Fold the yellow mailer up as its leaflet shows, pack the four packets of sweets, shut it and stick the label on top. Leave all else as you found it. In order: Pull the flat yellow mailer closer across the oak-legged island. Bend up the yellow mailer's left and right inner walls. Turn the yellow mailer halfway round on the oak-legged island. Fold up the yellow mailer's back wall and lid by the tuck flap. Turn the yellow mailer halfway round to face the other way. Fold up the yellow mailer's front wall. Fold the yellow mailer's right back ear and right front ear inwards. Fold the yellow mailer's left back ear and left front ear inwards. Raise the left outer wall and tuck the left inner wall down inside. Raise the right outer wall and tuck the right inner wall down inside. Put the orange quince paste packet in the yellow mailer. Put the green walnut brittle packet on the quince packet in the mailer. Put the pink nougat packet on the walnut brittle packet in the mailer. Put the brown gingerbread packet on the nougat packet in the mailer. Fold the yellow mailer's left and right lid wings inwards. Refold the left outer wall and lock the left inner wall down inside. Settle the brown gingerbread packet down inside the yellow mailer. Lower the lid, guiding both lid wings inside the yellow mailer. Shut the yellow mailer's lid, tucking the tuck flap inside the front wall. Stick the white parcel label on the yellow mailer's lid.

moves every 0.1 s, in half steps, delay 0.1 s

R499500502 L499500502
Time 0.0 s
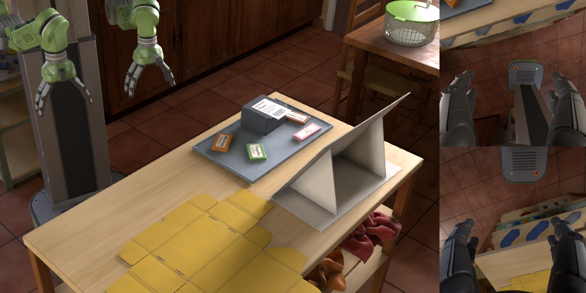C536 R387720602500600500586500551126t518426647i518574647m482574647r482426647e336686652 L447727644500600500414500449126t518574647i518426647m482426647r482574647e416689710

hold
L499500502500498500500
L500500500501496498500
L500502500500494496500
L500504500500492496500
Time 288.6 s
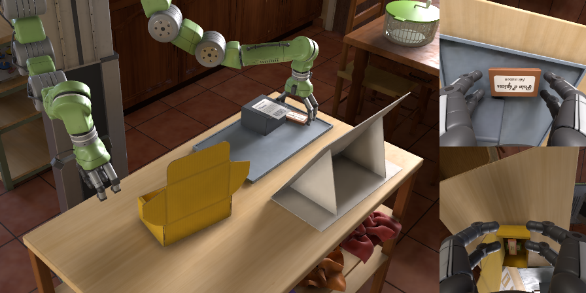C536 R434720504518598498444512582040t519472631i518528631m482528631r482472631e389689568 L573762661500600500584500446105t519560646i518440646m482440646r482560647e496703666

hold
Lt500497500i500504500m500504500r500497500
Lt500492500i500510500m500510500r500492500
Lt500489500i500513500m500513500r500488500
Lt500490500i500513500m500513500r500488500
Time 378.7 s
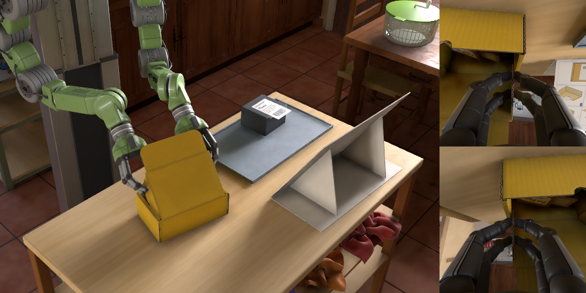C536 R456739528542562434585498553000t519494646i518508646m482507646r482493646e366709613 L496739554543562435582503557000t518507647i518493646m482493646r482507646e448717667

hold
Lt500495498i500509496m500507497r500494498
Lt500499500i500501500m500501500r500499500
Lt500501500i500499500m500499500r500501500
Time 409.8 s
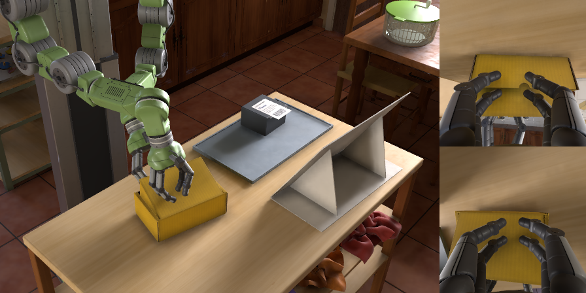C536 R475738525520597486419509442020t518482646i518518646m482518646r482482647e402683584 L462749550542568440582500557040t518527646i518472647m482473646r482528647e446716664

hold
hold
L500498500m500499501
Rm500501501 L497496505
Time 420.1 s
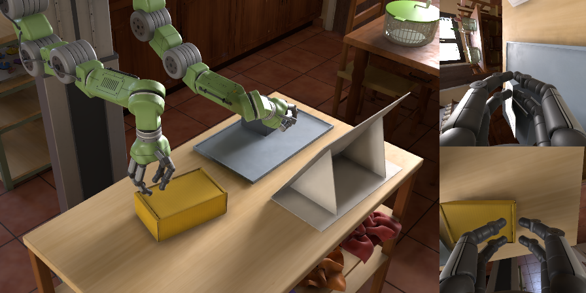C536 R462725515500600500418500443020t518482646i518518646m482518646r482482647e408668571 L564742625554555564464584458000t518507646i518494646m482493646r482506646e475701641

L518468485
L515466486
L515466486
L514466488
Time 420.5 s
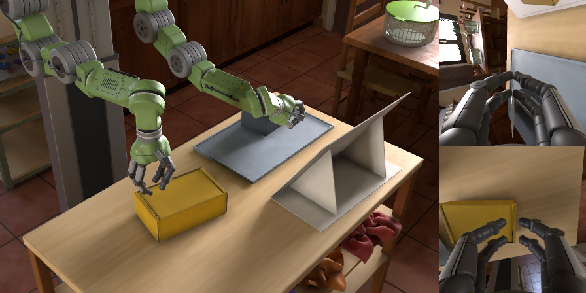C536 R462725516500600500418500443020t518482646i518518646m482518646r482482647e408668571 L568735622554555564464584458000t518507646i518494646m482493646r482506646e479697637

L514466488
L514466488
L506478495
hold
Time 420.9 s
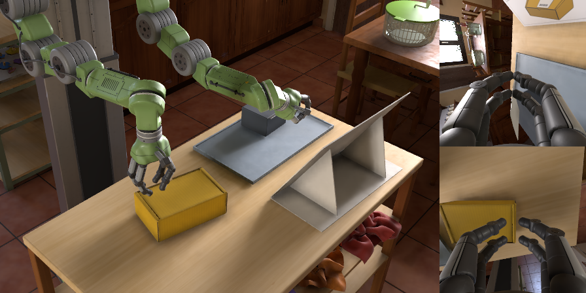C536 R462725515500600500418500443020t518482646i518518646m482518646r482482647e408668571 L571729619554555564464584458000t518507646i518494646m482493646r482506646e482694635

hold
hold
hold
Lt500498499
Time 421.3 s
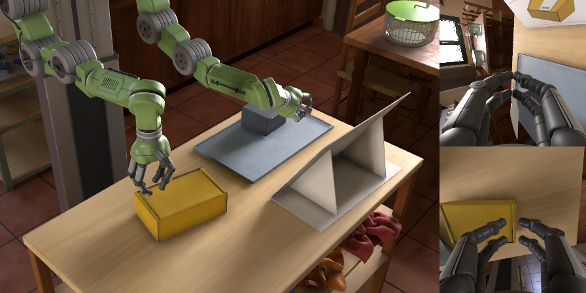C536 R462725516500600500418500443020t518482646i518518646m482518646r482482647e408668571 L570729620554555564464584458000t518507646i518494646m482493646r482506646e482694635

L491496496500508507500
L473492486501524523500
L459486478500536534500
L453484477500540539500
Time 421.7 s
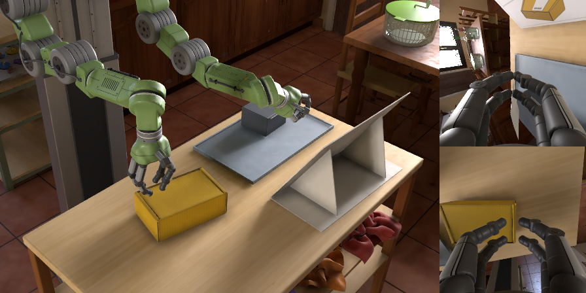C536 R462725515500600500418500443020t518482646i518518646m482518646r482482647e408668571 L566728616555563555447577466000t518507646i518494646m482493646r482506646e478695638

L453484477501540540500
L456486476501540540500i500503499
L458486476500540542500
L458486476502540543500
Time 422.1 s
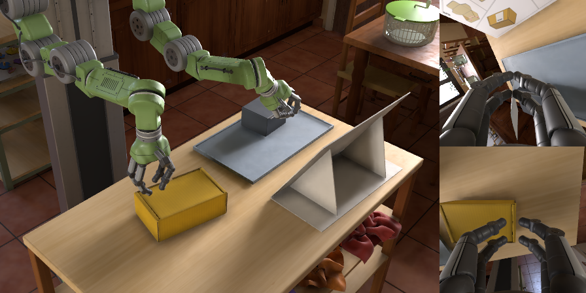C536 R462725516500600500418500443020t518482646i518518646m482518646r482482647e408668571 L557726611550576542422561484000t518507646i518494646m482493646r482506646e474693641

L458486476502540543500i500503498
L457488475500540542500
L457486475500540542500
L457486477501542540500
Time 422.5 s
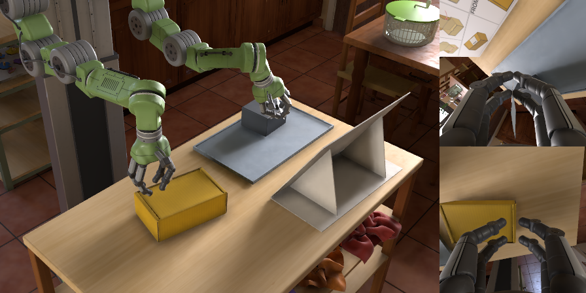C536 R462725516500600500418500443020t518482646i518518646m482518646r482482647e408668571 L547724604534590528406531514000t518507646i518494646m482493646r482506646e474688641

L457486477496544537500
L456488476490546532500i500504499
L456488476486548527500
L457490477486548524500
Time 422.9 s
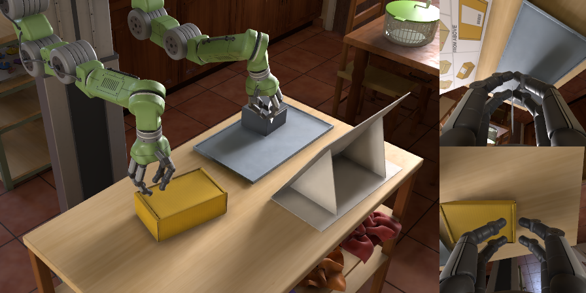C536 R462725515500600500418500443020t518482646i518518646m482518646r482482647e408668571 L539722599521597516410513541000t518507646i518494646m482493646r482506646e473684643

L456490476482550522500
L456490476482550522500e498502510
L457490477482550522500
L458490476481550523500
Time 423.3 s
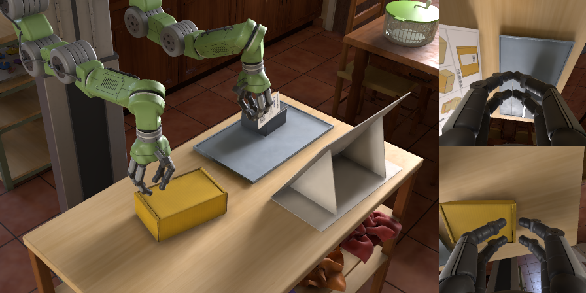C536 R462725516500600500418500443020t518482646i518518646m482518646r482482647e408668571 L528720593506600496433507574000t518507646i518494646m482493646r482506646e472684645

L458490476481550523500
L458492476482550522500
L458492476481550521500
L458492476481550521500
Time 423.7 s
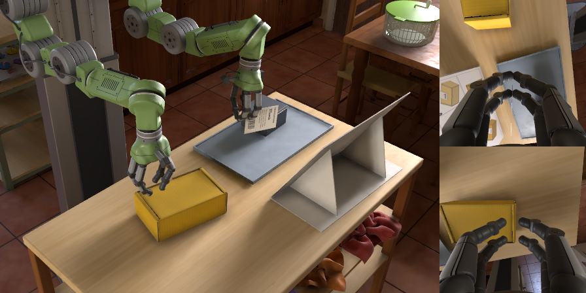C536 R462725516500600500418500443020t518482646i518518646m482518646r482482647e408668571 L519718587487598484463510592000t518507646i518494646m482493646r482506646e473681646

L457494475477548518500
L457498475471548514500
L456504476464544509500
L454506478462542505500
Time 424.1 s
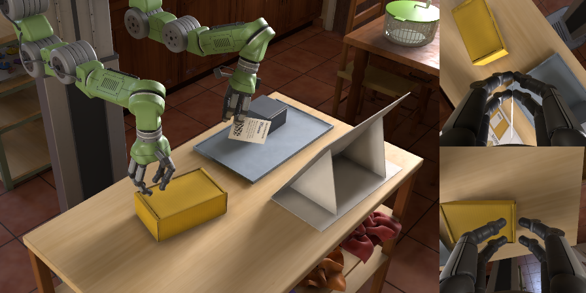C536 R462725515500600500418500443020t518482646i518518646m482518646r482482647e408668571 L511718581471592475492524597000t518507646i518494646m482493646r482506646e473683647

L456506479461540504500
L457508477459540506500
L457508475459540506500
L458508473459540506500
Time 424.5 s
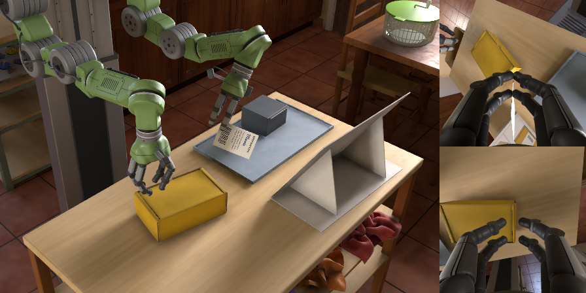C536 R462725516500600500418500443020t518482646i518518646m482518646r482482647e408668571 L501719576458581460518551584000t518507646i518494646m482493646r482506646e471691649

L457508475459542506500
L457508475461542504500
L455510473461540504500
L453512469459540506500
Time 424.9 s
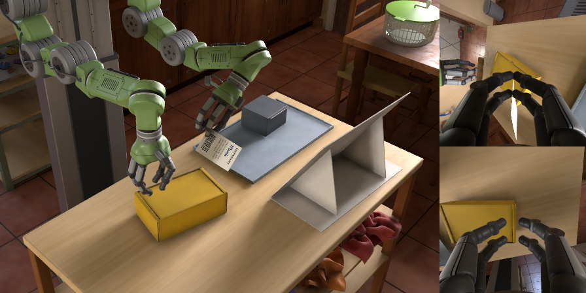C536 R462725516500600500418500443020t518482646i518518646m482518646r482482647e408668571 L492721569442567454539573556000t518507646i518494646m482493646r482506646e471696648

L447520460465534505500
L439536447479520502500
L434550437490510500500
L434554434
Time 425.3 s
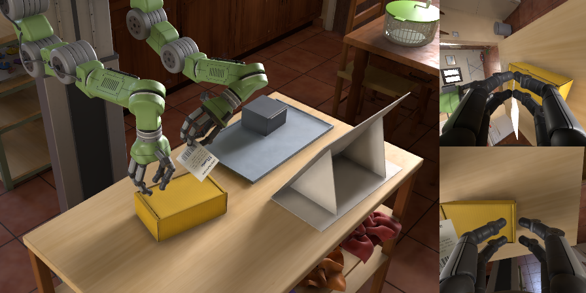C536 R462725516500600500418500443020t518482646i518518646m482518646r482482647e408668571 L480727559430555455545584531000t518507646i518494646m482493646r482506646e470701643

L446544445
L471522472
hold
hold
